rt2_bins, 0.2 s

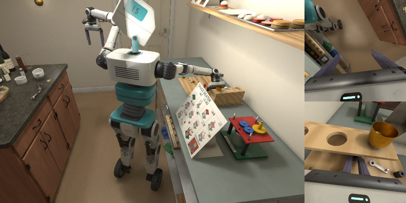R 330 -611 30, -67 -37 -64, -49 87 0, 20. L 329 501 384, 0 0 -100, 0 100 0, 128. Base. Camera -961 -508 835, 77 29 -56, 35 -94 -1

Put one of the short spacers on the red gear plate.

0 131 130 135 128 128 128 255 128 128 128 128 128 128 0 128 128 128
